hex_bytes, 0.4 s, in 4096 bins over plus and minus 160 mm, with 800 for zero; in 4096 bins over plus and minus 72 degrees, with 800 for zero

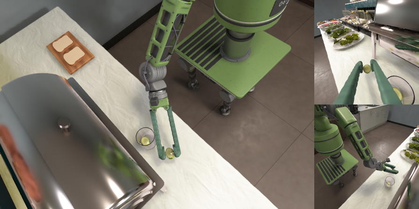R -66 826 203, 12 60 -79, -99 0 -15, 32. Camera 927, -12 89 44, 99 14 0

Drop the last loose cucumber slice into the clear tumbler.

7F1AF65037CC717837C5E
